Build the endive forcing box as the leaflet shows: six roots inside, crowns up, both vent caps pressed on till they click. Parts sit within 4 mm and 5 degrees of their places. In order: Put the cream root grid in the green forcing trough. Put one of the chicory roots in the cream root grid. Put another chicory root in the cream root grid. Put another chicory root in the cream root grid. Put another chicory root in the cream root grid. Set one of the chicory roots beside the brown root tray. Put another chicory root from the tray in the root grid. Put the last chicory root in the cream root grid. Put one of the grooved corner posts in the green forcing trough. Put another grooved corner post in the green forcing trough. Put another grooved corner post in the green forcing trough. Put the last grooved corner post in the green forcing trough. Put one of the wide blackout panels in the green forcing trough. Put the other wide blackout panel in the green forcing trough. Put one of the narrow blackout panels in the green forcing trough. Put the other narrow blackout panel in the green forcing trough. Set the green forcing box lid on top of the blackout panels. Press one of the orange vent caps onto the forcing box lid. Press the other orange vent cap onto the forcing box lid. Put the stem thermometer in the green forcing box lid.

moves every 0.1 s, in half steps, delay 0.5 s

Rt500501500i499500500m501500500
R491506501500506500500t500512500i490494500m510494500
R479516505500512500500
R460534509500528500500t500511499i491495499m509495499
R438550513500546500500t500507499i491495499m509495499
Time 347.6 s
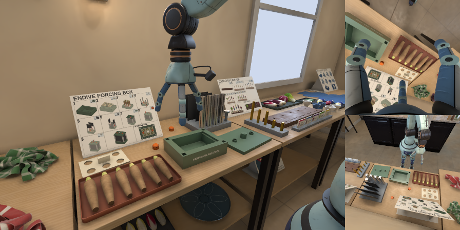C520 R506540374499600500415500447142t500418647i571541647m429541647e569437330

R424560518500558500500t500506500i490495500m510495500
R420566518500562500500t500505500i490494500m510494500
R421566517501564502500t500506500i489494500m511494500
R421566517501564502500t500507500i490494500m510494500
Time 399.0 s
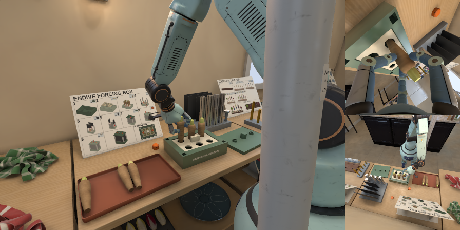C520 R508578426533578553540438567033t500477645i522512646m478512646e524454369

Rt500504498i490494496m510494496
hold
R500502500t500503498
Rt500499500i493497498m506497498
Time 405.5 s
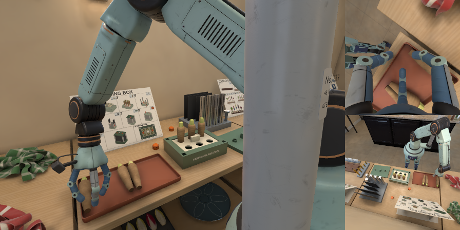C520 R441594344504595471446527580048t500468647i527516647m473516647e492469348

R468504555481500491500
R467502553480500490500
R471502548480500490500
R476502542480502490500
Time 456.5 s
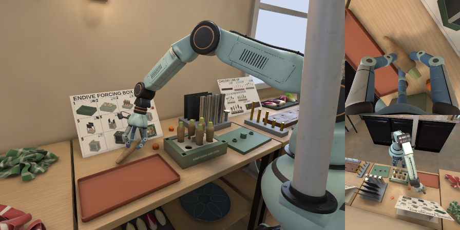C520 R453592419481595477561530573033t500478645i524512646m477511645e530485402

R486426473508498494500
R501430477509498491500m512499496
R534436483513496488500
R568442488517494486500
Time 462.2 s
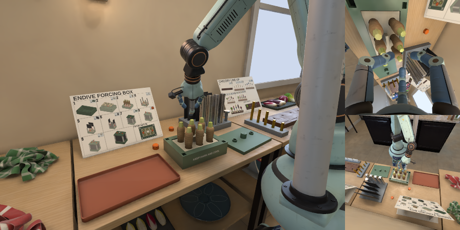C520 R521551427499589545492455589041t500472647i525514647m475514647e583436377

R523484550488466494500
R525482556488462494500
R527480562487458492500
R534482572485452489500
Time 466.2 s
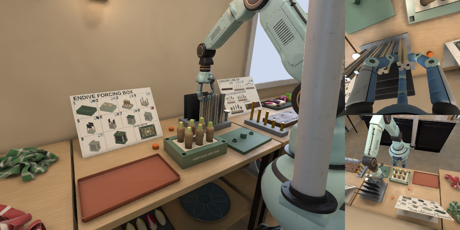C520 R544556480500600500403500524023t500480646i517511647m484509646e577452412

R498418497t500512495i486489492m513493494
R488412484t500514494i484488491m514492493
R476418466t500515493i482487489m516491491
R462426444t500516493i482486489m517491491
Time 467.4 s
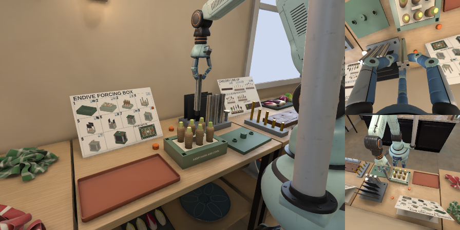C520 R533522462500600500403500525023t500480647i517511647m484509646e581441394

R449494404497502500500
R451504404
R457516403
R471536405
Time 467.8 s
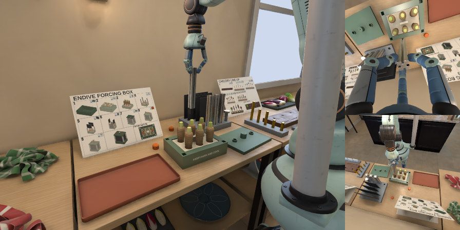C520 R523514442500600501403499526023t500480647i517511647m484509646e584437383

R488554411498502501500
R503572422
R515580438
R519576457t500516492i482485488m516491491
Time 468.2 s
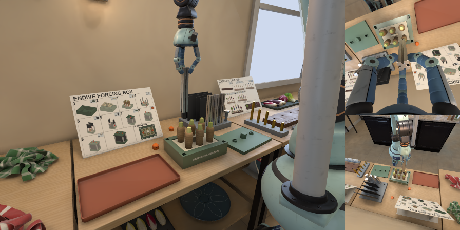C520 R512513421500600500404500527023t500480647i517511647m484509646e585435377

R514564475
R507544490
R502522496
R500508500500500500500
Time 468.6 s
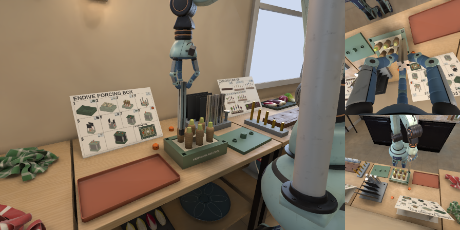C520 R511528401500600500404500528023t500480647i517511647m484509646e587434374

hold
hold
hold
R499500498
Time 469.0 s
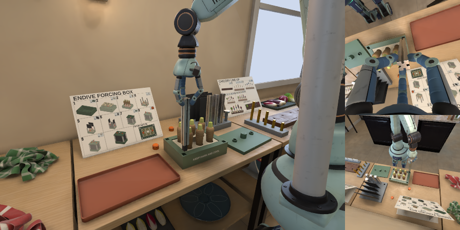C520 R513539397500600500404500528023t500480646i517510646m484509646e585435374

R499502498500498500500
R500506497
R500506497500496500500
R499504498
R499504498500498500500i483485489m515490492
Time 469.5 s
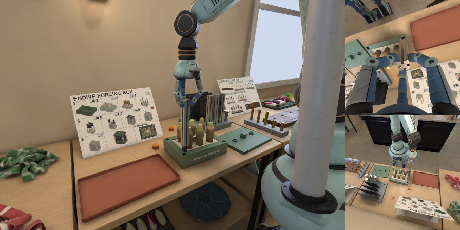C520 R513539398500600500404500528023t500480646i517510646m484509646e585435374

R499502498
hold
hold
hold
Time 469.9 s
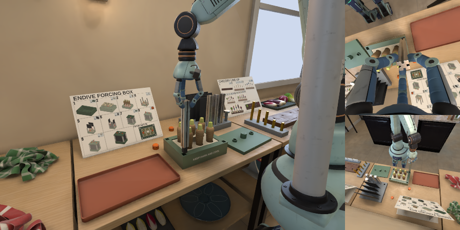C520 R513540397500600500403500526023t500480646i517510646m484509646e585435374

R498502501
R498506501
R498510501
R500510500
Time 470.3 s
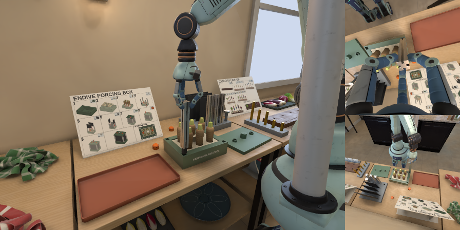C520 R513541397500600500403500525023t500480646i517510646m484509646e584435375

R500510500
R500510500
R500510503
R500508503
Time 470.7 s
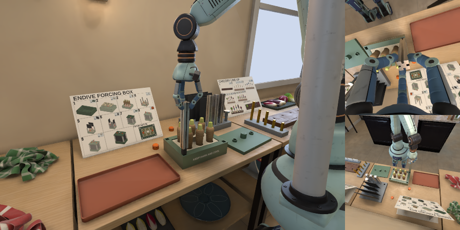C520 R512541397500600500403500525023t500480646i517510646m484509646e584435375

R500510500
R500510500
R500510500
R500510500
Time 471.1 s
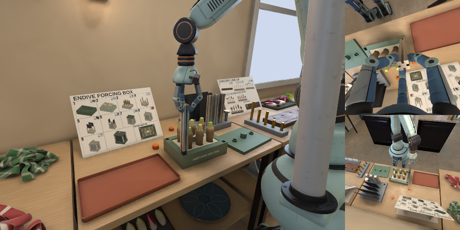C520 R512544397500600500403500525023t500480646i517510646m484509646e582435375

R501510502t501516492i482484488m514491492
R501510502
R498508501
R498508501
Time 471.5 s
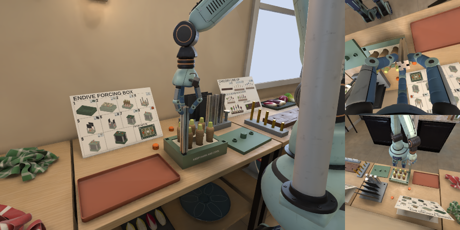C520 R512546397500600500403500525023t500480646i517510646m484509646e581436376

hold
R500500500
hold
hold
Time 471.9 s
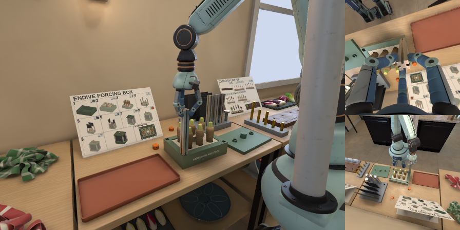C520 R512549397500600500403500525023t500480646i517510646m484509646e580436376

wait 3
Rt501516493i483487490m513492493
Rt500508497i492493496m506496497
Rt500499500i501500500m499500500
Rt500498500i502501500m498501500
Rt500496500i504502500m497502500
Rt500497500m497502500
Rt500497500
Rt500499500m498501500
hold
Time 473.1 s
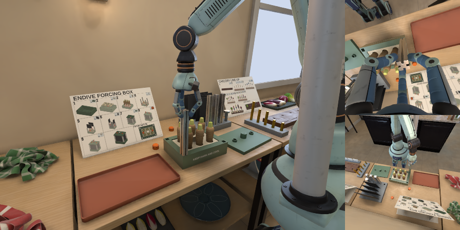C520 R512549398500600500403500525026t500478647i519511647m482510646e579436376

R500490500t500498500i502501500m497502500
R500472500t500499500i501500500m498501501
R503454505t500497500i502501500m497502501
R508442514i502501500
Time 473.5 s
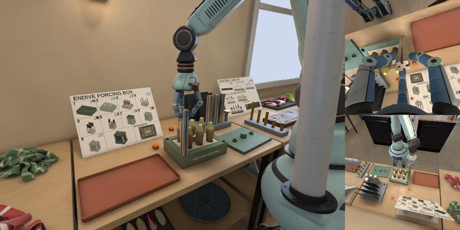C520 R512549398500600500403500525033t500475647i521512647m480511646e579436376

R520442538
R532452566m499501500
R542466586
R546482592
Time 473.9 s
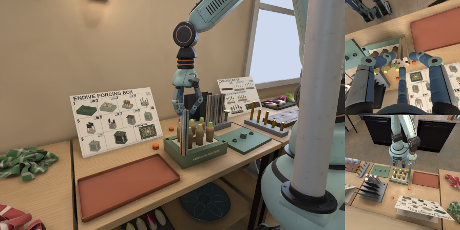C520 R512543398500600500403500525037t500473647i523513647m477513647e583435375

R548492594
R548500594
R549504596
R548508594
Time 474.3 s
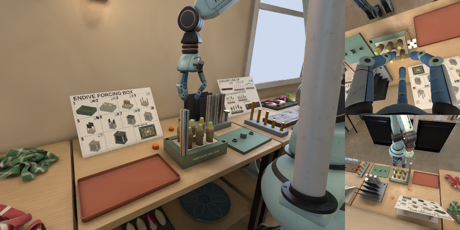C520 R519533411500600500403500525040t500472647i524514647m476514647e588434375

R548508594
R549508596
R548508594
R546510592
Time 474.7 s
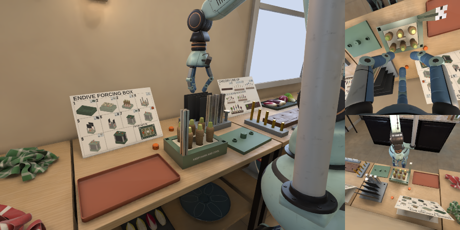C520 R528532429499600499403500525040t500472647i524514647m476514647e588435377

R548512594
R546516595
R546524592
R546534588
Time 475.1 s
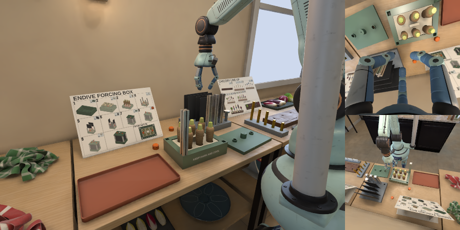C520 R539533452500600499403500525040t500472647i524514647m476514647e585438387

R537542572
R523546550
R513538528
R505526511
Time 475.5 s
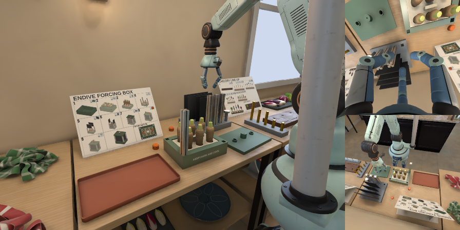C520 R549537472500600499403500525040t500472647i524514647m476514647e583443399

R501512502
R500504500500498500500
hold
hold
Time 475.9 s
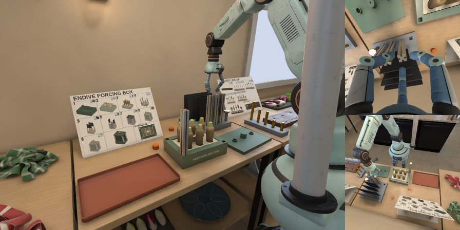C520 R555545484500600500403500525040t500472647i524514647m476514647e583448408

R500502500
R498512504
R497524510
R497532510500498500500
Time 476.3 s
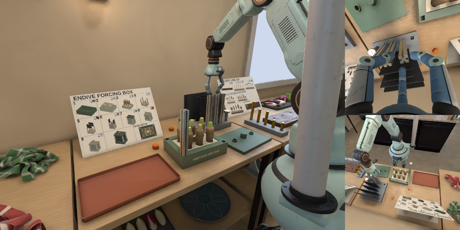C520 R556547485500600500403500524040t500472647i524514647m476514647e582450410

R497534507
R500528503
R500516500
R500508500
hold
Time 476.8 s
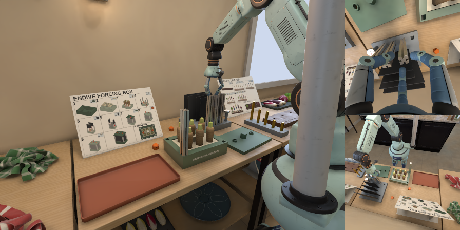C520 R555550486500600500403500524040t500472647i524514647m476514647e582451412

hold
Rt500506500i495497500m505497500
hold
Rm505497500
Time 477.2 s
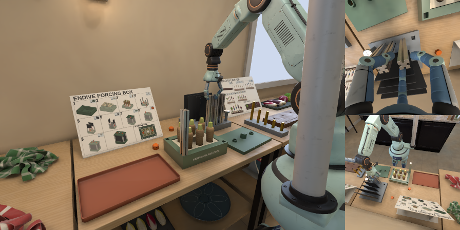C520 R555555487500600500403500524040t500472647i524514647m476514647e581453414

Rt500506500i495497500m505497500
Rt500505500i495497500m505497500
Rt500506500i495497500m505497500
Rt500504498i495497497m505497497
Rt500509495i488493493m512493493
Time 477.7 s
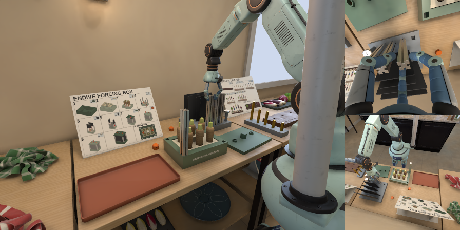C520 R555556487500600500403500524031t500477647i521512647m479512647e581453415

Rt500515492i481489489m519489489
Rt500516492i480488489m519489489
Ri481488489
Rt500511495i487491493m513493493
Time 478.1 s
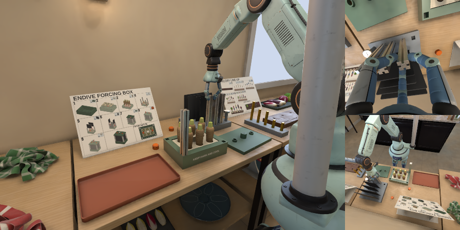C520 R555556487500600500403500524026t500480648i518511648m482510648e581453415

hold
hold
R500480500
R500458500
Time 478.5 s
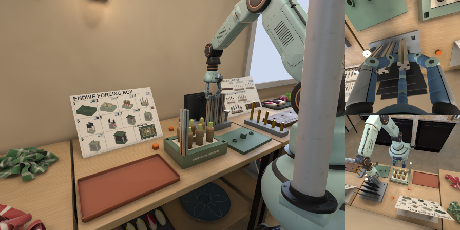C520 R555556487500600500403500524023t500481646i517511646m483510646e581453415

R500436500
R498420497i486490493m514492493
R484420484t500513494i485489491m516491491
R465428468t500514493i483488490m517490490
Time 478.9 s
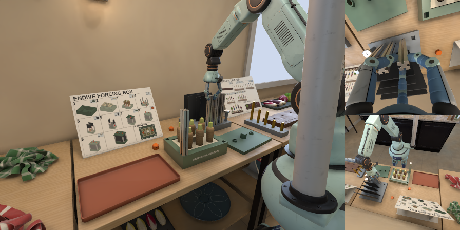C520 R555556487500600500403500524024t500480646i517511646m483510646e581453414

R444446449500502500500t500515493i482487489m518489490
R427462436
R420476429500502500500
R418486426
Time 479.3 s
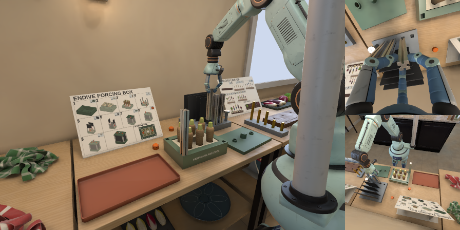C520 R555543486500600500403500524024t500480646i517510647m483510646e582450410

R419492425498502501500
R419494425
R420496427
R418498426
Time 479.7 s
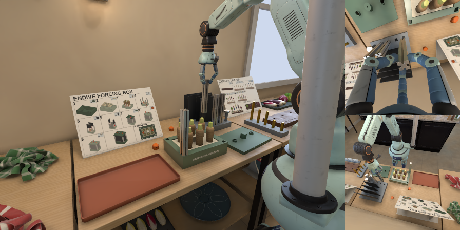C520 R541530474500600501403500525023t500481646i518510646m484510646e580444399

R418500426498502501500
R419504425
R420516427500502500500
R425526433
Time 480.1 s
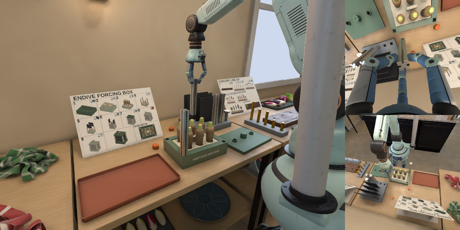C520 R524528458500600501403500526023t500481646i518510646m484510646e576442393

R442538446
R459542463
R480532482498502501500
R494520495
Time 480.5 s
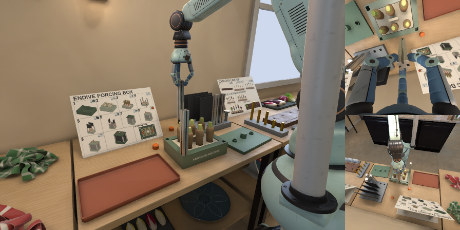C520 R506529441500600500404500527023t500481646i518510646m484510646e570443390

R502510499
hold
R500498500
hold
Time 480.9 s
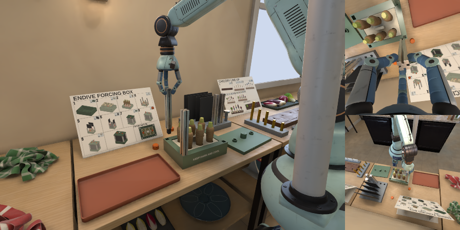C520 R494537431501600500404500527023t500480646i518510646m484510646e564446389

hold
R500500500
R499502498
R499504498500498500500
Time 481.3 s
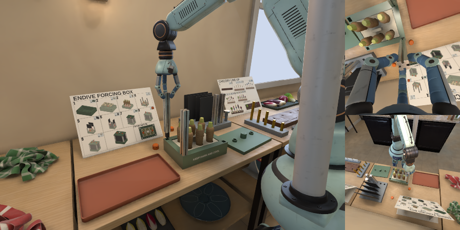C520 R494539430500600500404500528023t500481646i518510646m484510646e564446390

R499502498
R500502497i482486489m516489491
R500502497
hold
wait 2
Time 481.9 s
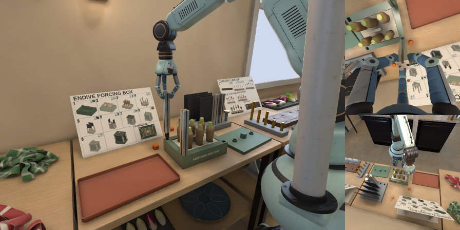C520 R494540430500600500404500528023t500481646i518510646m484510646e564446390

R500504500
R502508499
R502510499
R500508500
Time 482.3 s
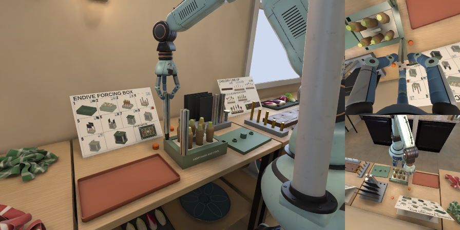C520 R494540430500600500404500527023t500480646i518510646m484509646e564446389

R500510500
R501510502
R501510502
R500510500
R500510500
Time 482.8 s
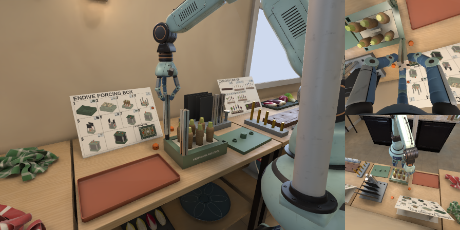C520 R494542429500600500404500527023t500480646i518510646m484509646e563446390

R500510503
R500510503
R500510500
R500510500
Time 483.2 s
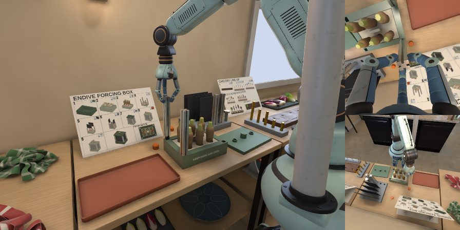C520 R494544430500600500404500527023t500480646i518510646m484509646e562447390

R501510502
R501510502
R500508500
R500504500
